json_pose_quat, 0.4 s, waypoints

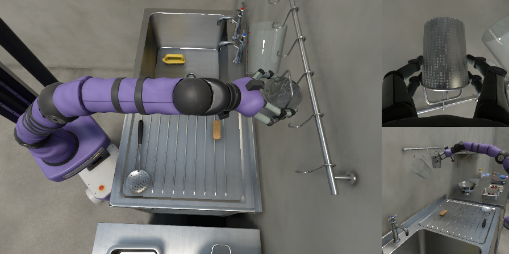R 603 572 491, 40 81 -42, -90 44 0, 74, tips 18 -45 147, 18 45 147, -18 46 146, -18 -48 147. Camera 670 209 965, -30 28 -91, 68 73 0
{"arm": {"position": [0.603, 0.572, 0.491], "rotation": [0.456, -0.448, 0.715, 0.283], "gripper": 0.074, "thumb": [0.018, -0.045, 0.147], "index": [0.018, 0.045, 0.147], "middle": [-0.018, 0.046, 0.146], "ring": [-0.018, -0.048, 0.147]}}

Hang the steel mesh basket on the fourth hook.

{"arm": {"position": [0.606, 0.576, 0.472], "rotation": [0.457, -0.447, 0.714, 0.284], "gripper": 0.059, "thumb": [0.018, -0.027, 0.145], "index": [0.018, 0.019, 0.143], "middle": [-0.018, 0.018, 0.142], "ring": [-0.018, -0.019, 0.143]}}
